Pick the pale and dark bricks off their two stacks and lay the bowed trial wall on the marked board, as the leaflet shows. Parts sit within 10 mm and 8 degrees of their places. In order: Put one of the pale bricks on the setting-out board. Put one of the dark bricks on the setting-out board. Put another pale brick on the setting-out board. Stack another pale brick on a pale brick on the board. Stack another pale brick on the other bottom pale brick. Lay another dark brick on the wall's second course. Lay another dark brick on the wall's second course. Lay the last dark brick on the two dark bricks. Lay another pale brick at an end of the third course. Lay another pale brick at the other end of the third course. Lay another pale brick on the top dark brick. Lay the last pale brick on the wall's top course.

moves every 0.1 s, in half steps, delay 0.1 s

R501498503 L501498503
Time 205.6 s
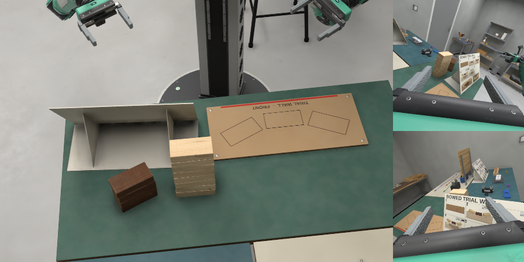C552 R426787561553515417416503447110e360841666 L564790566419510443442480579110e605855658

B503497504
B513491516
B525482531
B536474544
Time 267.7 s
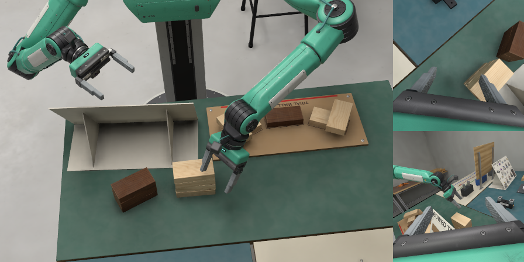C552 R433788513576515437436503423110e338841592 L489843468465589471435500576090e577765540

L387502514504510493500
L390506520503510495500
L393508527503510495500
L391510533503510495500e405502473
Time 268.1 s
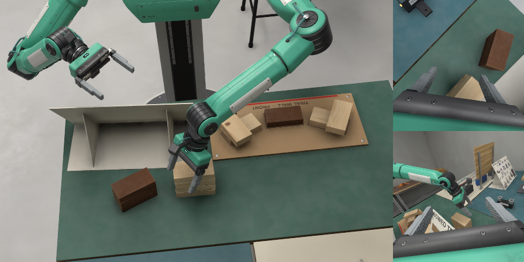C552 R433788513576515437436503423110e338841592 L465844471468592476440500580090e559766532

L392514539504510493500
L400516541504510493500
L414522541503510495500
L435526536503508495500
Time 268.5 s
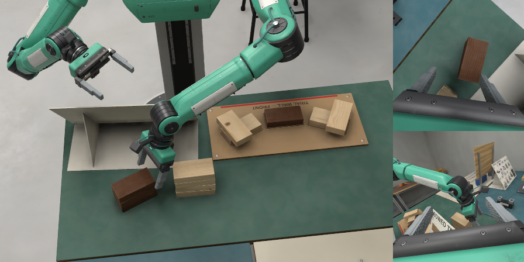C552 R433788513576515437436503423110e338841592 L444848479471594482447500585090e540767528

L461528527503508495500
L480524515502510494500
L494514508
L499504504
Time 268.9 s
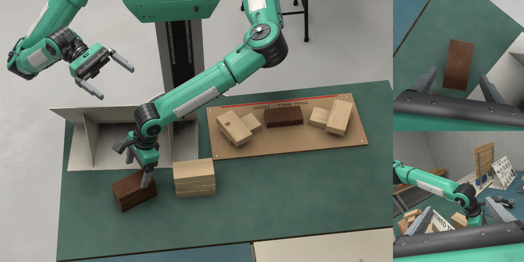C552 R433788513576515437436503423110e338841592 L438853482473595485452500588090e533770527

hold
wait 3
L504498501
L506496502
hold
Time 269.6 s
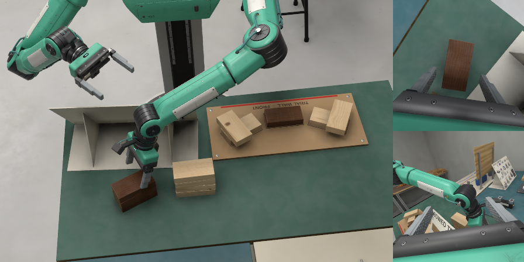C552 R433787513576515437436503423110e338841592 L438853482473595485452500587090e533770528

hold
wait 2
L505498503 B501499500
L513498506 B502497499
L520498506500498500500 B503495497
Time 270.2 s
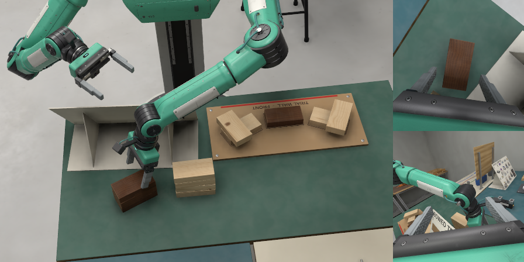C552 R433787513576515437436503423110e338841592 L438853482473595485452500587090e534770527

L523500508 B503493496
L527498511 B504492496
L533498512500498500500 B506490495
L539498514 B507488494
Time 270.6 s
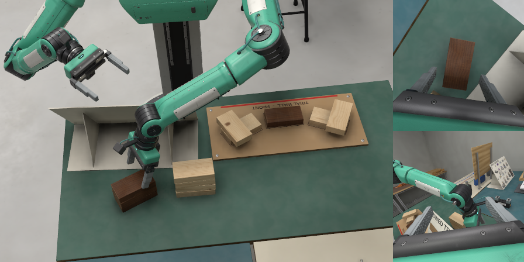C552 R428787511576515436435503424110e334841592 L439853482473595485452500588090e534769525

L542500513500498500500 B507487493
L543498515500496500500 B507487493
L545496516 B508486493
L547498517502498501500e539490507 B508486493
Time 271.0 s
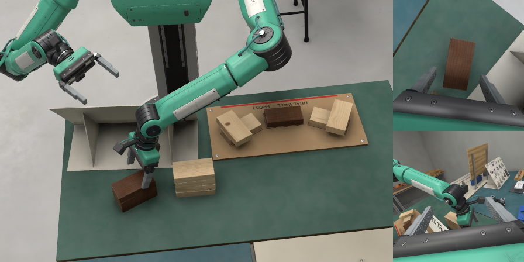C552 R419787509574515435434503425110e327841591 L439853482473595485451500587090e535767521

L545500516503498499500 B508486493
L543498515501496498500 B507487493
L542498516 B507487493
L538498516500498500500 B506488494
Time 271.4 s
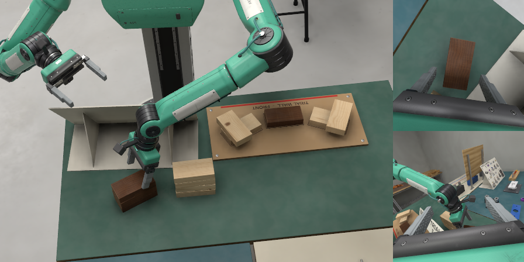C552 R412788506573515433432503426110e321841591 L439853482473595485451500587090e535764518

L535498512500498500500 B506489495
L531498511 B505491495
L525498509500498500500 B504493496
L517498507 B503494497
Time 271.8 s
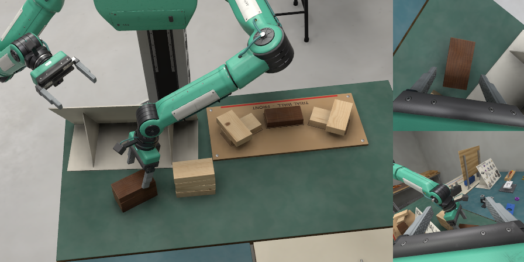C552 R405788504572515432431503428110e316841590 L438853482473595485451500587090e535764516

L513498506
B501498499
hold
hold
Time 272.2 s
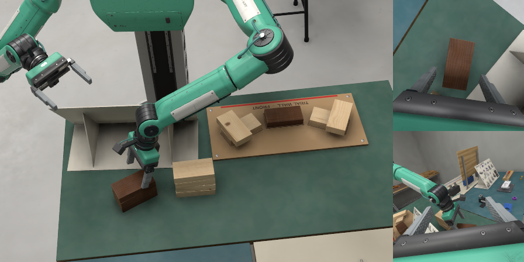C552 R403787504572515432431503428110e315841590 L438853482473595485452500588090e535763516

L502498501
hold
hold
L502502501
L503510499
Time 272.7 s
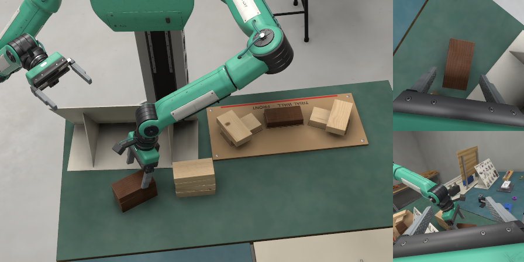C552 R403787504572515432431503428110e315841590 L438853482473595485452500588090e535764516

L498526496499500502500
L492540494499500502493
L489544495
L491536496500500500490
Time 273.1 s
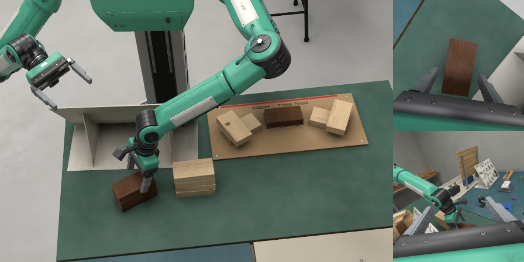C552 R403788504572515432431503428110e315841590 L436862481473595485452500588075e532769515

L494522498
L497510501
hold
hold
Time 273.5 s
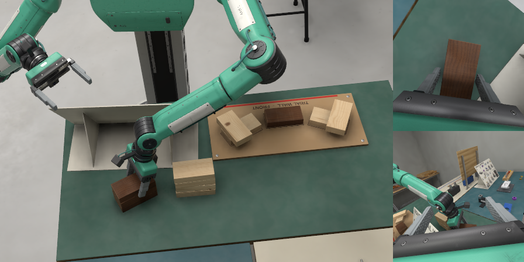C552 R403787504572515432431503428110e315841590 L436865480473595485452500588074e530771514

L502498501500500500474
hold
hold
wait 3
L503480502
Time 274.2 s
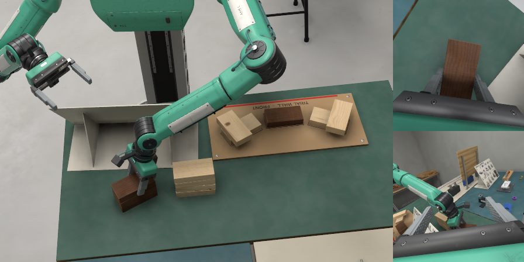C552 R403787504572515432431503428110e315841590 L436865480473595485452500588059e530771514

L507460500
L517438497499502502500
L529428496e534462511
L555422486500504500500e553458518
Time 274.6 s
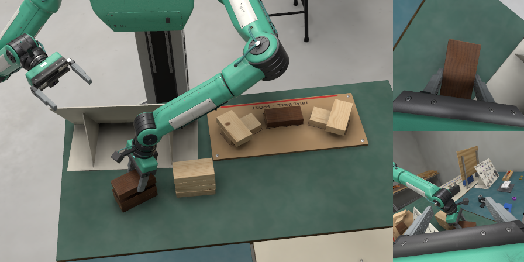C552 R403788504572515432431503428110e315841591 L438856479473595485452500588059e535765516

L576428484e567464526
L597440485500504500500e583476534
L605456491500504500500e583482538
L612468498500504500500
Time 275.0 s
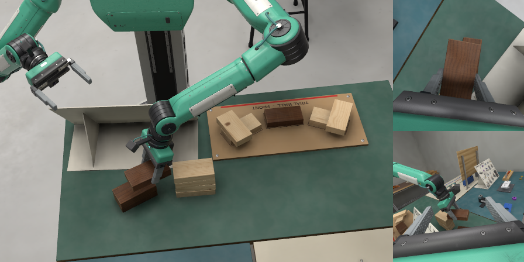C552 R403787504572515432431503428110e315841591 L457841476472595486455500589059e552758523

L611478507
L611484514500504500500
L611490524
L612494534500504500500e581506566
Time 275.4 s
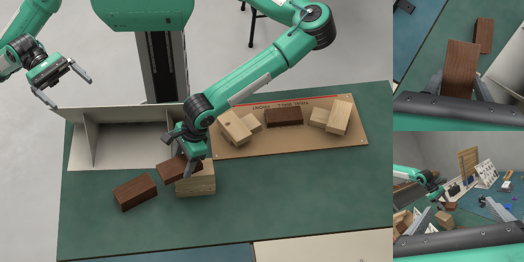C552 R403787504572515432431503428110e315841590 L481838479472595487457500590059e571759535

L609498542500504500500e576506570
L602502549501504498500e572510575
L598506558501504498500e571512584
L592510567e566518588
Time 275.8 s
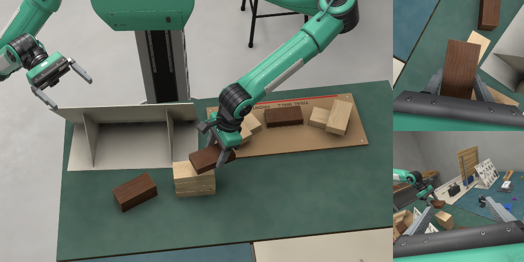C552 R404788504572515432431503428110e315841590 L500838487471595487460500592059e588760553

L588512573500504500500e564520596
L582514579e555522597
L574516583502504501500
L565518589503504499500
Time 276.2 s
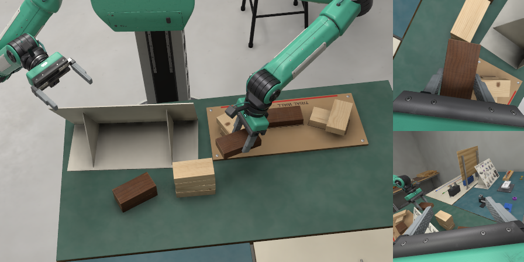C552 R404787504572515432431503428110e315841590 L520841505470595488462500593059e600765575

L557522594501504498500
L551524597501504498500
L544526599500504500500
L534528597500504500500
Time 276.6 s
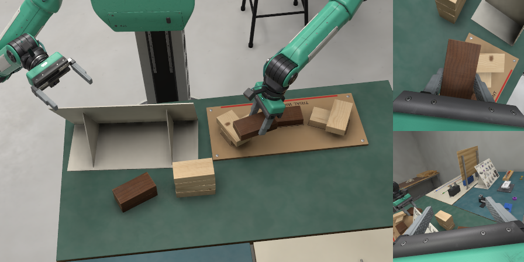C552 R404787504572515432431503428110e315841590 L531846525470595489465500594059e607772599

L526532597500504500500
L518534584503504499500
L511536570503504499500
L503534545500504500500
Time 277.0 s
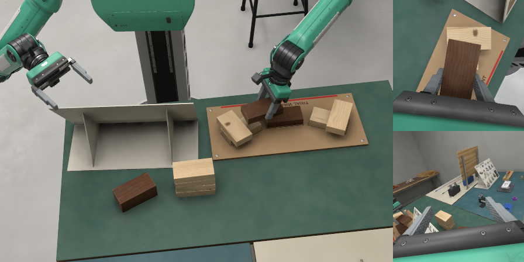C552 R404787504572515432431503428110e315841590 L535853541470595490467499595059e607776618

L500528524500504500500
L501516510
L499504504500502500500
hold
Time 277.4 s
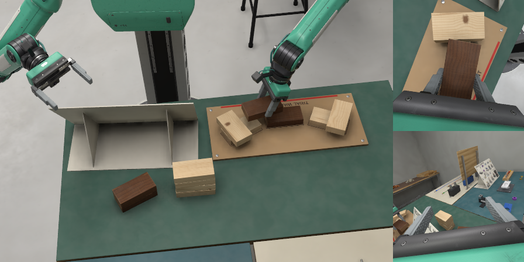C552 R404787504572515432431503428110e315841590 L535858546470595491470499595059e607776619

hold
hold
hold
L497498501
L494498501
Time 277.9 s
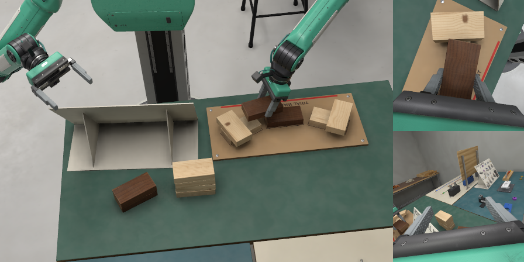C552 R404787504572515432431503428110e315842590 L535858546470595491470499595059e607776619

hold
hold
hold
L503512502
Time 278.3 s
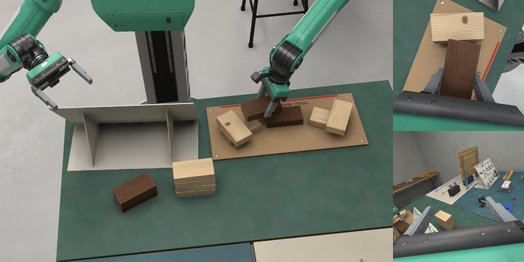C552 R404787504572515432431503428110e315842590 L535858546470595491470499595059e607776619

L503528502499500497500
L503538502
L502536501
L501528503
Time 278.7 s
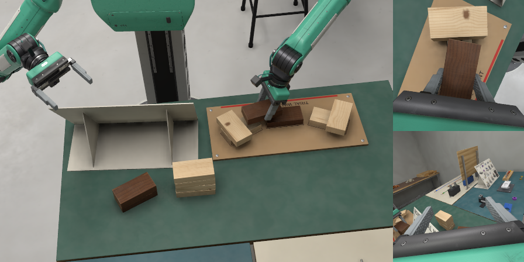C552 R404787504572515432431503428110e315842590 L535865546471595491470500595059e607775615

L501518503
L499510502
L499502502500500500521
hold
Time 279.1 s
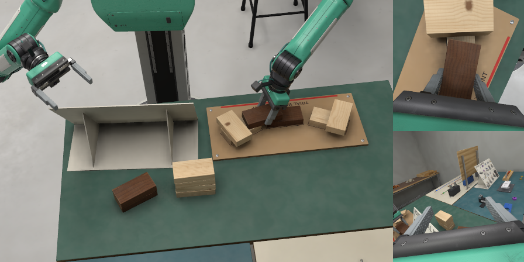C552 R404787504572515432431503428110e315841590 L535868546470595491470500595061e607775613

hold
hold
hold
hold
L504484501500500500510
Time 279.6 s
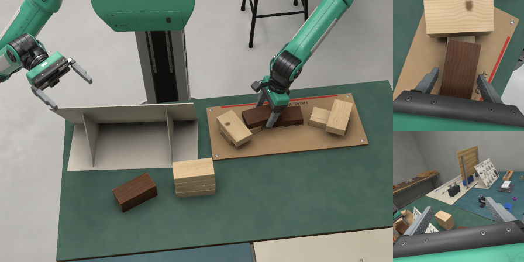C552 R404787504572515432431503428110e315842590 L536868546471595491470500595080e607775613

L512466496
L514448478501498498500
L510440456
L499442430499498497500
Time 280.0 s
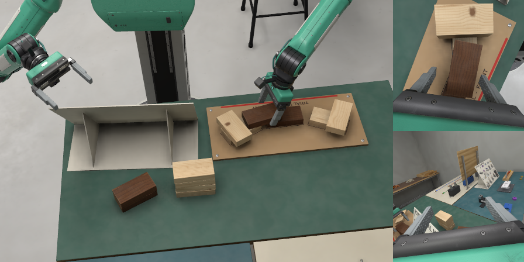C552 R404787504572515432431503428110e315842590 L538858539471595491469499595090e607775615

L486446409499496497500
L472454402
L462460402501498498500
L451466404501496498500
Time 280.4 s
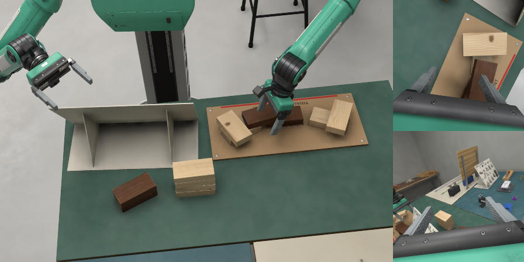C552 R404787504572515432431503428110e315842590 L533849518473596492467499594090e606773595

L440468407
L431472413499498497500e463480383
L426476419499496497500e455476388
L420478425e447478392
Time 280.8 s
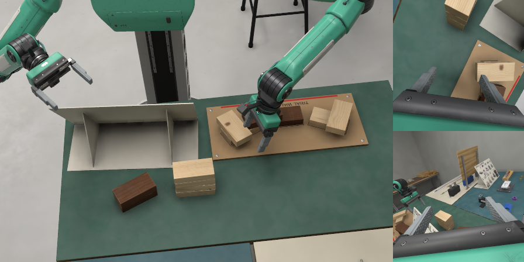C552 R404788504572515432431503428110e315841590 L518844500475596492464499593090e598768570

L413482429498496499500
L406484435499496497500
L403488444499496497500
L399490454499496497500
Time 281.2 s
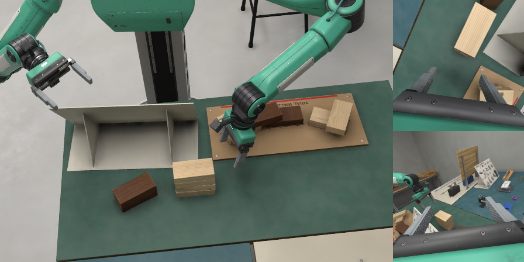C552 R404787504572515432431503428110e315842590 L501841487477597491462499593090e585766548

L397494460499496497500e420488418
L394498468499496497500
L391500475
L389504483501496498500
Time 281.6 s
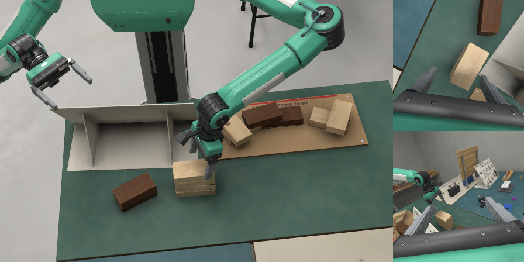C552 R404787504572515432431503428110e315842590 L479841479479597491460500592090e567764532

L389510490501494498500
L387516499499496497500e400502445
L392522507499496497500
L398532516499496497500
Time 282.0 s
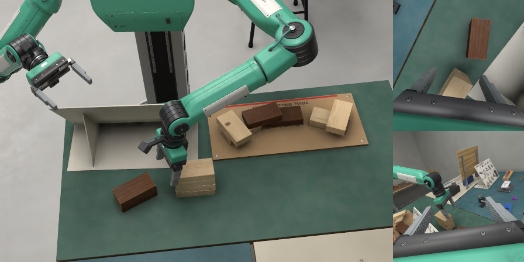C552 R403787504572515432431503428110e315842590 L452846478482598491456500590090e547765520

L410544519501494498500
L431554516501494498500
L454558515501496498500
L477548509499496497500
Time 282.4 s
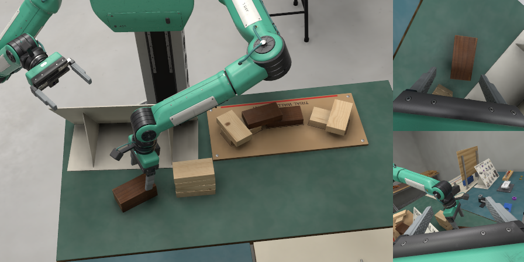C552 R403788504572515432431503428110e315842590 L440856481484598492453499588090e532771514

L492534504499496497500
L501516503
L502506504
hold
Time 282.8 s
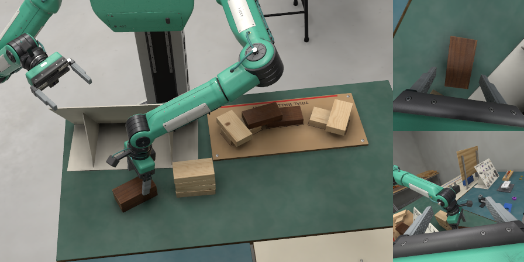C552 R403788504572515432431503428110e315842590 L438861482485599492452500588090e529774514

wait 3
L504498501
L506498502
hold
hold
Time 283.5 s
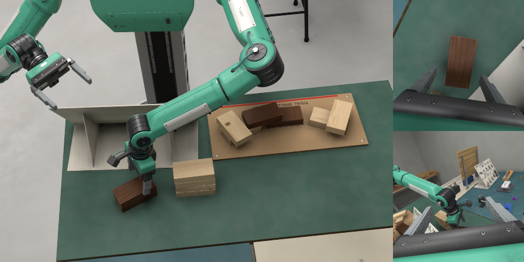C552 R403787504572515432431503428110e315842590 L439861482485599492452500588090e530774514

hold
L501500503502496501500
L498504503501494503500
L494522501
L491540499500498500492
